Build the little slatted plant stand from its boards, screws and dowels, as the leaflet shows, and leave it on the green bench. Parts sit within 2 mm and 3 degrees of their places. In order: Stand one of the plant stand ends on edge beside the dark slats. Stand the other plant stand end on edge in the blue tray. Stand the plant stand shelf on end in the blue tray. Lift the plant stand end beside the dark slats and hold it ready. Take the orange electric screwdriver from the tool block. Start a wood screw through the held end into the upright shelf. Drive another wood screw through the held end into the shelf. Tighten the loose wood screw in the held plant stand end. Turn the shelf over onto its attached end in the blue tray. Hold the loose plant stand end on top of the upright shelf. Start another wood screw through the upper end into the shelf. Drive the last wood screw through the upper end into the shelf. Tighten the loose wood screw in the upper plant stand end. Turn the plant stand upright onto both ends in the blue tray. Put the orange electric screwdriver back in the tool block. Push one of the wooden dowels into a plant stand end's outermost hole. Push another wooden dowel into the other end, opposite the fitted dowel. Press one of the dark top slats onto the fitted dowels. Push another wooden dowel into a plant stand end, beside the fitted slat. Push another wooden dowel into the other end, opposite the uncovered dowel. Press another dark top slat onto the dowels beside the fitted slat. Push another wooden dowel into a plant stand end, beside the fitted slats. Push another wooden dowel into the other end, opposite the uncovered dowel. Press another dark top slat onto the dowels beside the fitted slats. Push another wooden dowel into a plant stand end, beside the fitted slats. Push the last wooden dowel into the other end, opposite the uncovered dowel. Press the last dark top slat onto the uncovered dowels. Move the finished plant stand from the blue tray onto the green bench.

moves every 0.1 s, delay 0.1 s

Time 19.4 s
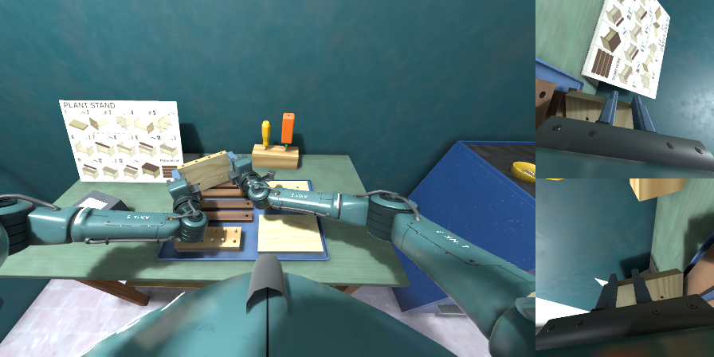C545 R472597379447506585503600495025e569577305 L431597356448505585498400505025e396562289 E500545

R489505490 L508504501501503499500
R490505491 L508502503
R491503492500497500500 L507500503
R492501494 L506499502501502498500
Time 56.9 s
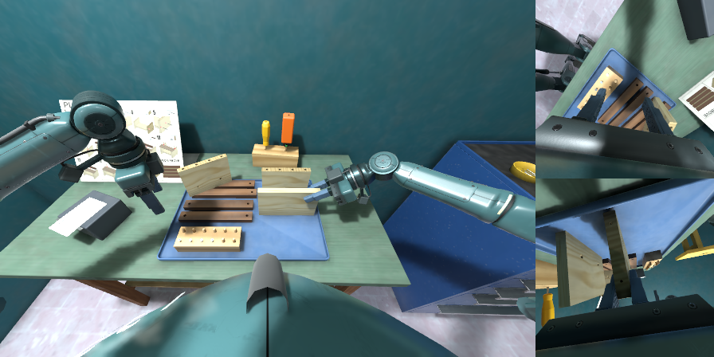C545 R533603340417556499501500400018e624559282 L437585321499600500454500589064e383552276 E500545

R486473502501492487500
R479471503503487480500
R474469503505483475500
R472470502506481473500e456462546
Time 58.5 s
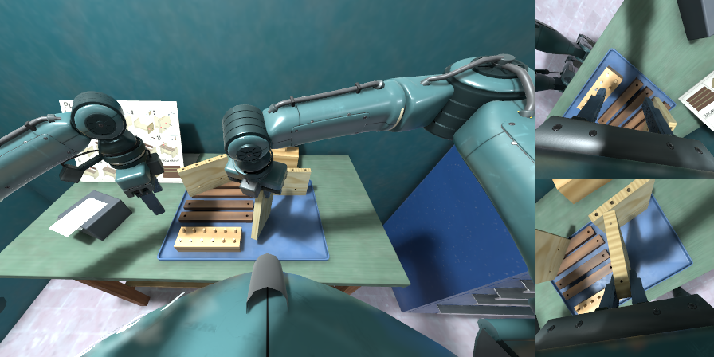C545 R504585324507592539597503476018e573521315 L437586321499600499454500589064e383552276 E500545

R506510484513482497500
R504506489508489498500
R502503495504495498500
hold
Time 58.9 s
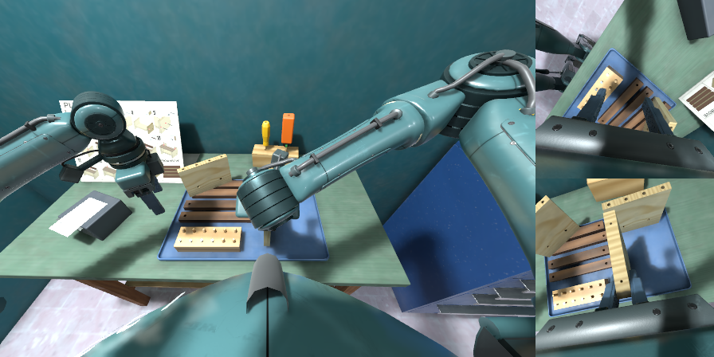C545 R506589318500584555600501499018e573520315 L437586321499600500454500589064e383552276 E500545

hold
R500499500
hold
R500501500
R500504500501500500500
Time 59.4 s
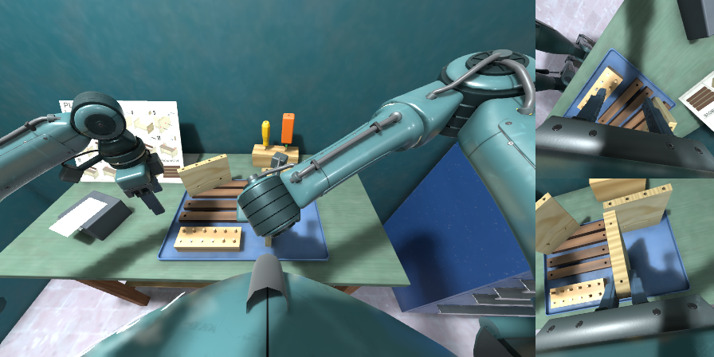C545 R506589318500583555600500500018e572520315 L437586321499600500454500589064e383552276 E500545

R500505500
R500505500
R500505500
R500504500
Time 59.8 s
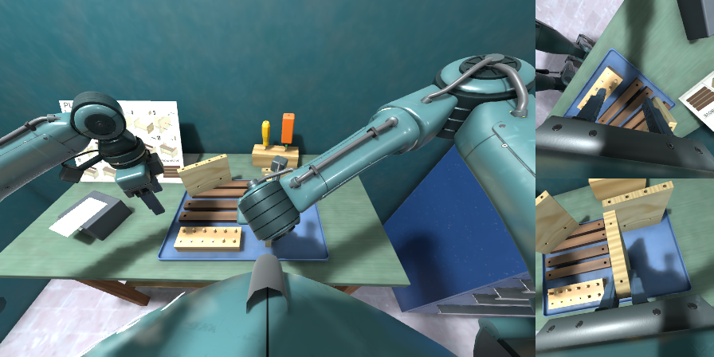C545 R507591318500583556600500500018e572522315 L437586321499600500454500589064e383552276 E500545

R500500500
hold
hold
hold
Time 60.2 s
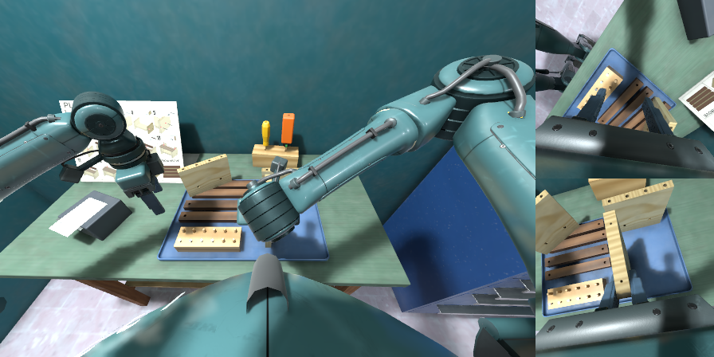C545 R506591318500583556600500500018e572522315 L437586321499600500454500589064e383552276 E500545

hold
hold
R501500500500500500532
hold
hold
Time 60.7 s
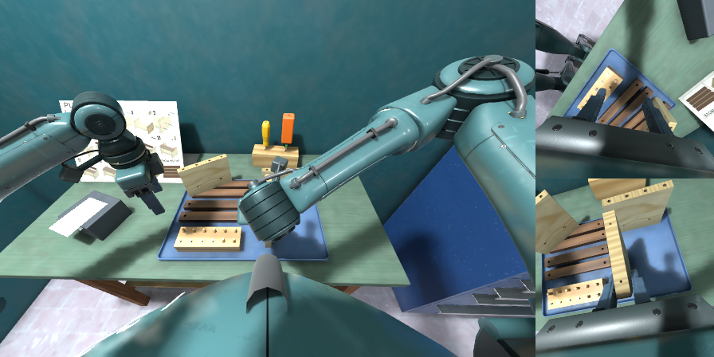C545 R507591318500583556600500500032e572522315 L437586321499600500454500589064e383552276 E500545

hold
hold
hold
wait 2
R500488500
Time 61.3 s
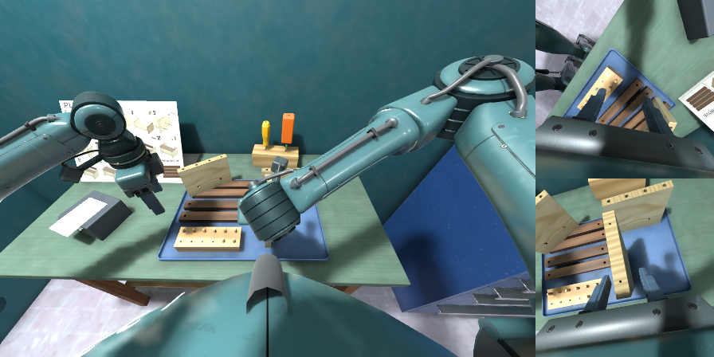C545 R507591318500583556600500500050e572522315 L437586321499600500454500589064e383552276 E500545

R500474500
R503462500499502501500
R511458501498506502500
R530472503494519506500
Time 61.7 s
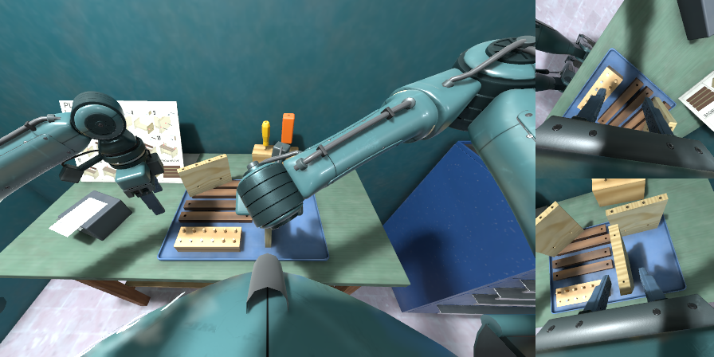C545 R508579318501583555600501498050e577514313 L438586321500600500454500589064e383552276 E500545

R549491504490531509500
R557501504489536511500
R558502503489537511500
R557502503488538511500e555511471
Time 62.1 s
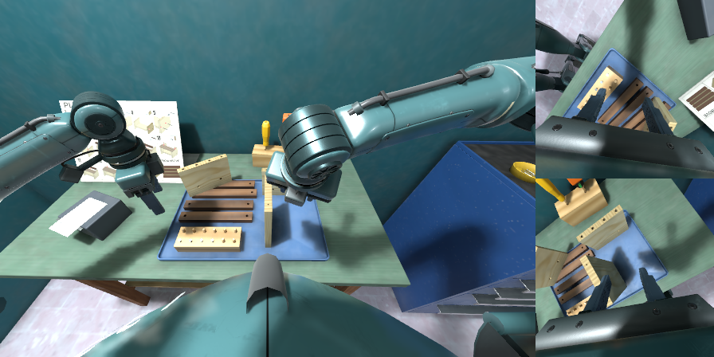C545 R526574319509590542591510460050e594516308 L437586321500600500454500589064e383552275 E500545

R557502503488538511500
R556501504489537511500
R554501503489536511500
R550500503489534510500
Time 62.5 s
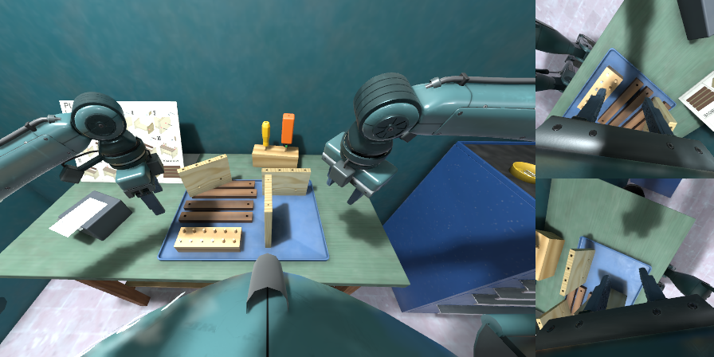C545 R551575321510598519552511415050e618522293 L437586321500600500454500589064e383552275 E500545

R545500503490531509500
R534500503493523507500
R523500502495515504500
R511500501497508501500
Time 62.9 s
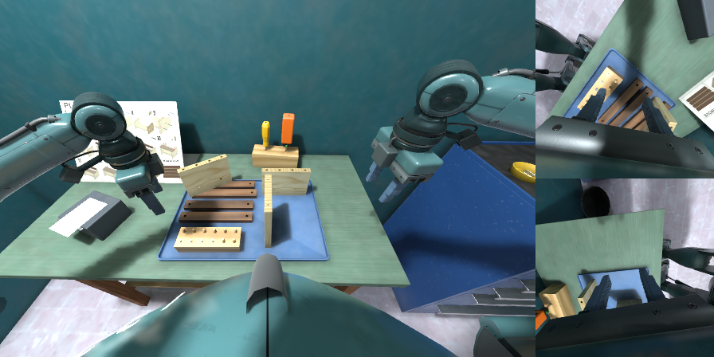C545 R571575322500600501505501400050e631528277 L437586321500600500454500589064e383552275 E500545

hold
hold
hold
R500497500e500492499 L500496500
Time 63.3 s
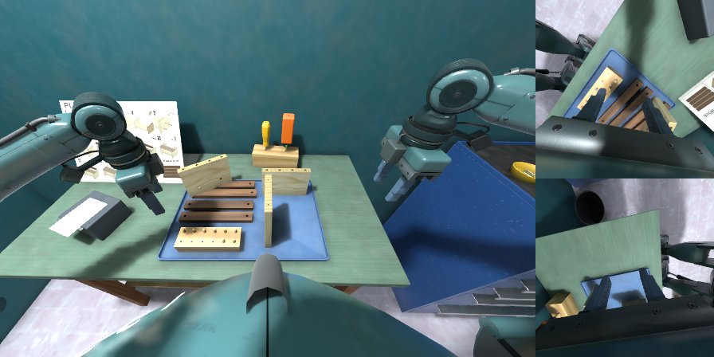C545 R573575322500600499501499400050e631528277 L437586321499600500454500589064e383552275 E500545

R500490500e500487498 L500489500e500490500
R500482500e500483499 L500483500e500484501
R500478500e500483500 L500479500e501482501
R500477500e500480500 L500477500e501480501
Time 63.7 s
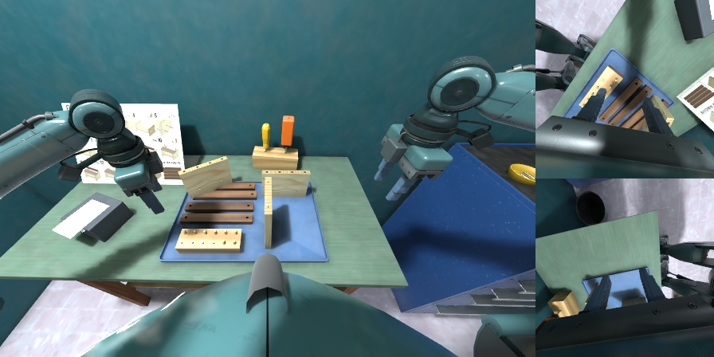C545 R573574322500600500501500400050e631526276 L438585321500600500454500589064e383551276 E500545

R500479500e500479500 L500479500e500480500
R500480500e500480500 L500481500e500480500
R500481500e500481500 L500481500e500480500
R500481500e500481500 L500481500e500481500
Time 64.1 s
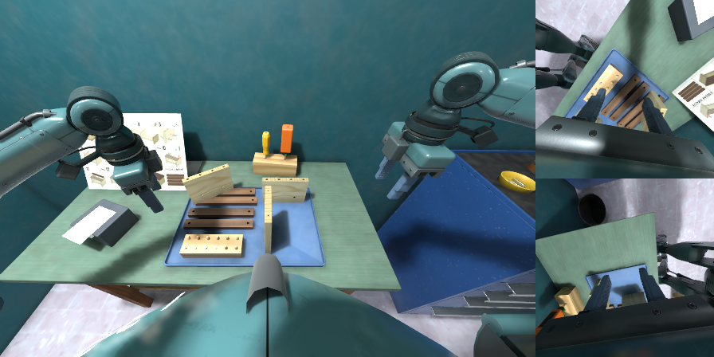C545 R573573322500600500501500400050e631527276 L438584321500600500454500589064e383551276 E500545

R500481500e500481499 L500481499e500481499
R500480500e500480500 L500480499e500480500
R500481500e500481500 L500481500e500481500
R500483500e500482500 L500483500e500482500
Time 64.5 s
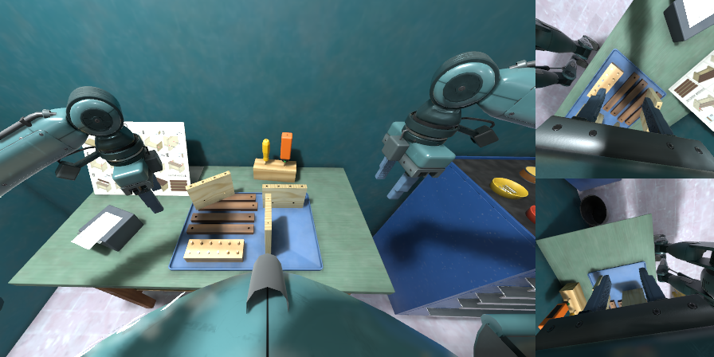C545 R573573322500600500501500400050e631527276 L438584321500600500454500589064e383551276 E500545

R500483500e500482500 L500483500e500482500
R500485500e501483499 L500485500e500483499
R500491500e501487499 L500491500e500487498
hold
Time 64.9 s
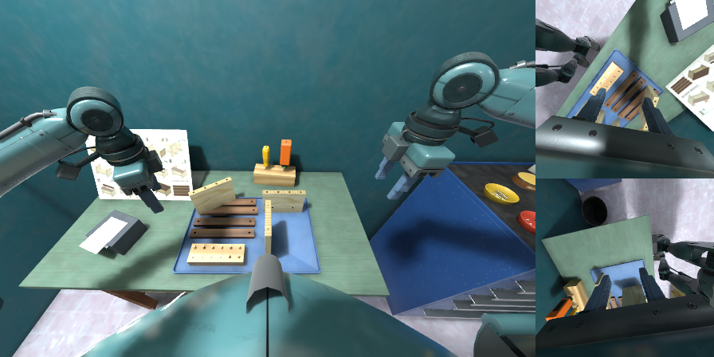C545 R573574322500600500501500400050e631527276 L438585321500600500454500589064e383551276 E500545

hold
hold
hold
hold
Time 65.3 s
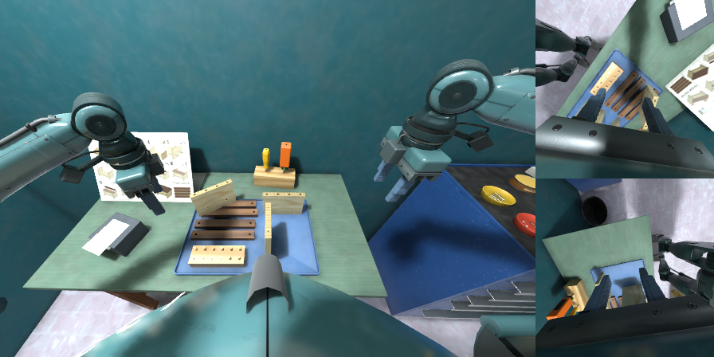C545 R573575322500600500501500400050e631528276 L438586321499600500454500589064e383552275 E500545

B500502505
B500509519
B499516537
B498522548
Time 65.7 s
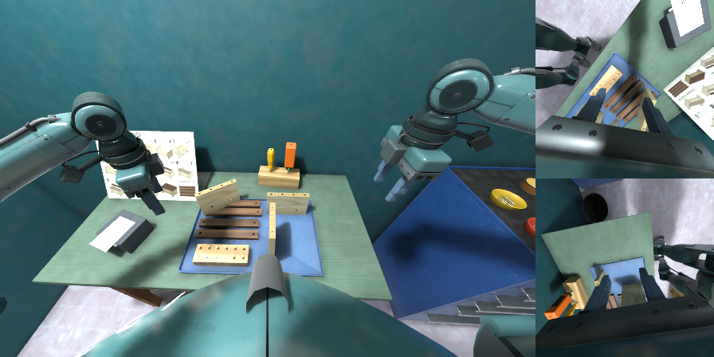C545 R573575322500600500501500400050e632528274 L437586321499600500454500589064e384552277 E500545

R497499500 B498523550
B498518541
B499510524
B500505512
